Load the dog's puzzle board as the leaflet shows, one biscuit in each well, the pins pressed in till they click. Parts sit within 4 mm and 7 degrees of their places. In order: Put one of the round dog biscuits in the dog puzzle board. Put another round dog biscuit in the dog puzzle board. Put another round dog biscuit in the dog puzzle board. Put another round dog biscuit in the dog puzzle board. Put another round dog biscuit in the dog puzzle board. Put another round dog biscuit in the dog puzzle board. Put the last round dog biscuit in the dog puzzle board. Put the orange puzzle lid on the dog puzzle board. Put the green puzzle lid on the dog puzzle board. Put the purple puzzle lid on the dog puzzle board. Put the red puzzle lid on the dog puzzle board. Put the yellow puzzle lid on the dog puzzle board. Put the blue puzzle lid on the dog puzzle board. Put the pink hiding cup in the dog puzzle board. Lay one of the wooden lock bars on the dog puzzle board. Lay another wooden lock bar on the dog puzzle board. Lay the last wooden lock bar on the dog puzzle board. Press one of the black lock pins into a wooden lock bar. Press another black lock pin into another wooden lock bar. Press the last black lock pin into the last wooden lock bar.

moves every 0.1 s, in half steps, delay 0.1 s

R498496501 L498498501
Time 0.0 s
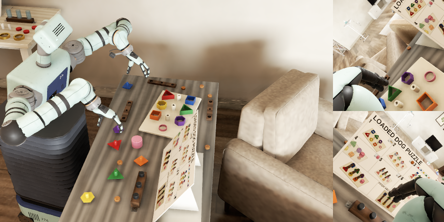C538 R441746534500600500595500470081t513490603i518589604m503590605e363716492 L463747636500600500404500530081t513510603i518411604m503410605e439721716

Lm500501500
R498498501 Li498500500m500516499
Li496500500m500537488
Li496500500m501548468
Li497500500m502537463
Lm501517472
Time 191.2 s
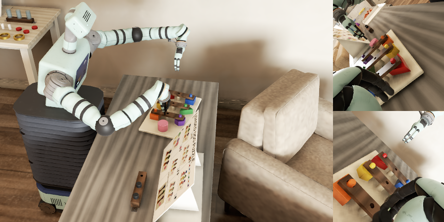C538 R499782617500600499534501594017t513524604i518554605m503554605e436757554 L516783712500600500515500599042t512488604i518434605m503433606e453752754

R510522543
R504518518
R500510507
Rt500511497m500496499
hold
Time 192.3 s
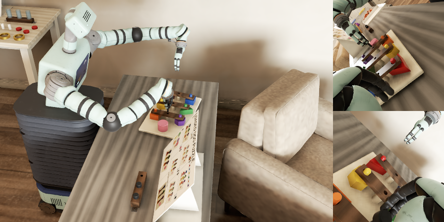C538 R501787623500600500534500594017t512524604i518554605m503554605e438760559 L515783712500600500515500599042t512488604i518434605m503433606e453752754

hold
L499496498
R498500497498500508500
R500504496496500517500
R498506497497500514500
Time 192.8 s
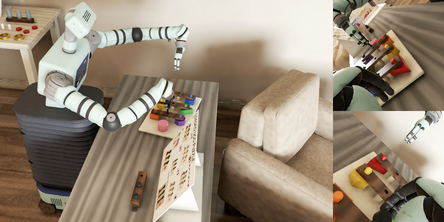C538 R501788622494600498533504594017t512524604i518554605m503554605e439758560 L515783712500600500515500599042t512488604i518434605m503433606e453752753

R496510498498500508500
R496512498
R499510498
hold
hold
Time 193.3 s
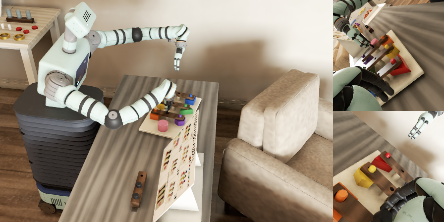C538 R501790622490599498533506594017t512524604i518554605m503554605e440759562 L515783712500600500515500599042t512488604i518434605m503433606e453752753

hold
hold
R496494498
R496484498
hold
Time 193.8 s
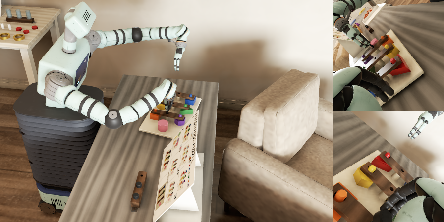C538 R501789622490599497533506594017t512524604i518554605m503554605e440758561 L516783712500600500515500599042t512488604i518434605m503433606e453753753

R496490498
hold
R497496499
hold
hold
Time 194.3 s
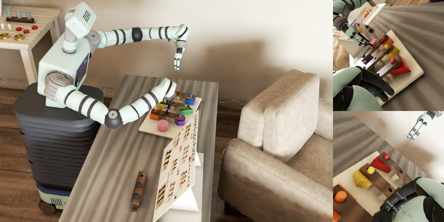C538 R501788622490599497533506594017t512524604i518554605m503554605e440757561 L515783712500600500515500599042t512488604i518434605m503433606e453752754

R497500499
R497504499
R497508499
R497512499
R496512498
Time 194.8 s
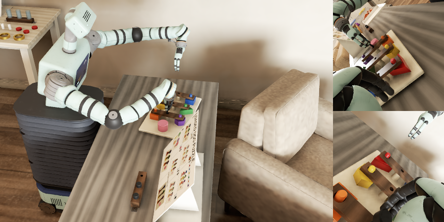C538 R501790622490600498533506594017t512524604i518554605m503554605e440758561 L515783712500600500515500599042t512488604i518434605m503433606e453752754

R498510497
hold
R498510497499500503500
hold
hold
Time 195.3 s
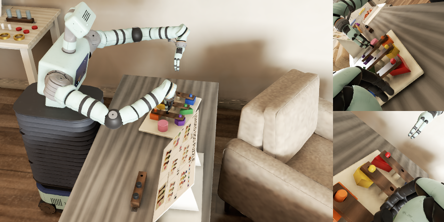C538 R501790622490599498533506594017t512524604i518554605m503553605e440758562 L515783712500600500515500599042t512488604i518434605m503433606e453752753

R496496498
R496486498
R496488498
R496490498
hold
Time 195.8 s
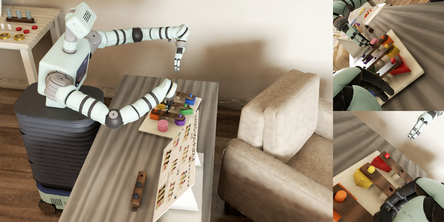C538 R501788622489599497533506594017t512524604i518554605m503554605e440758561 L516783712500600500515500599042t512488604i518434605m503433606e453752754

hold
R497500499
R497502499
R497504499
R497506499
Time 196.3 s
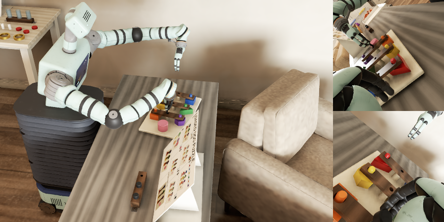C538 R501789622489599497533506594017t512524604i518554605m503554605e440758561 L516783712500600500515500599042t512488604i518434605m503433606e453752754

R496510498
R496512498
hold
R498510497498500501500
hold
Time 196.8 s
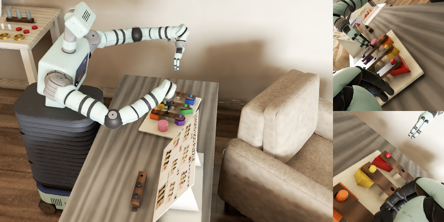C538 R501790622489599497533506594017t512524604i518554605m503553605e440758562 L515783712500600500515500599042t512488604i518434605m503433606e453752753

hold
R498498497
R498488497
R496488498
hold
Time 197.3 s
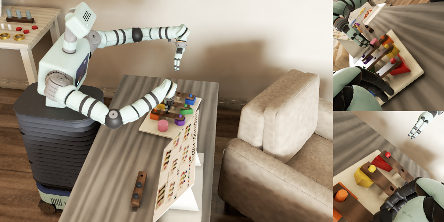C538 R501789622489599497533507594017t512524604i518554605m503554605e440758561 L516783712500600500515500599042t512488604i518434605m503433606e453752753

hold
R497496499
hold
R499500498
R497502499
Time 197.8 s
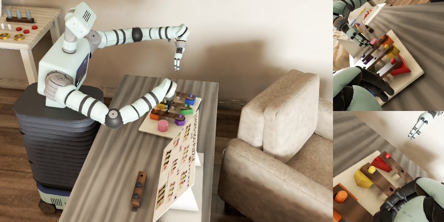C538 R501789622489599497533507594017t512524604i518554605m503554605e440758562 L516783712500600500515500599042t512488604i518434605m503433606e453752754

R497504499
R497506499
R497508499
R498512497
R498512497
